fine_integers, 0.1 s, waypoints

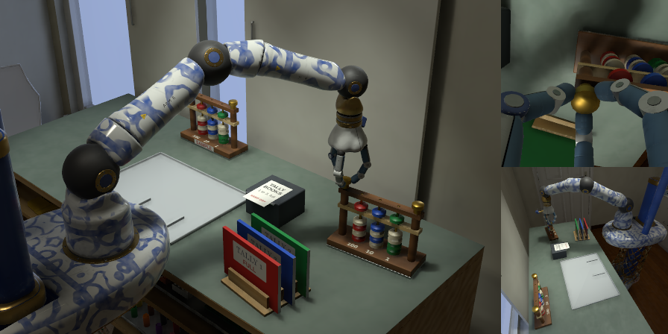R 621 -213 185, 0 1 -100, -24 -97 -1, 22, tips 0 -19 146, 18 9 146, -16 9 145. Base. Camera -573 -1082 1029, 62 62 -49, 70 -71 -1
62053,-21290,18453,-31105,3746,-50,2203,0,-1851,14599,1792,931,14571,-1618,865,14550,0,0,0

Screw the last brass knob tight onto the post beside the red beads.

62042,-21501,18487,-29120,11588,-85,826,0,-452,13903,26,132,13671,-238,111,13809,-9,60,-4
